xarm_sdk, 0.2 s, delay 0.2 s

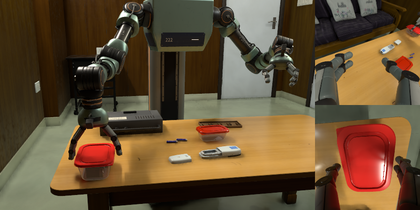R 594 -486 61, 1 1 -100, -19 -98 -1, 126, tips 0 -73 145, 12 72 146, -12 72 147. L 541 236 243, 64 -53 -56, -64 -77 0, 68, tips 0 43 146, 12 -42 147, -12 -43 147. Base. Camera 1434 -552 420, -92 30 -24, 31 95 0
right.set_servo_cartesian([594.0, -486.3, 61.0, -179.5, -0.2, -10.8])
right.set_gripper_position(850)
right.move_thumb(0.0, -73.3, 145.4)
right.move_index(11.5, 72.3, 146.3)
right.move_middle(-11.5, 71.7, 146.7)
left.set_servo_cartesian([541.2, 235.5, 243.4, 179.9, -56.1, -40.0])
left.set_gripper_position(459)
left.move_thumb(0.0, 42.8, 145.6)
left.move_index(11.5, -42.2, 146.5)
left.move_middle(-11.5, -42.6, 146.7)
base.move(0.0, 0.0, 0.0)

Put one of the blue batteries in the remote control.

right.set_servo_cartesian([593.7, -486.1, 89.1, -179.5, -0.2, -10.8])
right.move_thumb(0.0, -73.7, 145.4)
right.move_index(11.5, 72.2, 146.4)
right.move_middle(-11.5, 71.7, 146.6)
left.set_servo_cartesian([541.2, 235.4, 243.4, 179.9, -56.2, -39.9])
left.move_thumb(0.0, 42.8, 145.8)
left.move_index(11.5, -42.6, 146.6)
left.move_middle(-11.5, -42.2, 146.7)
base.move(0.0, -0.1, 0.0)
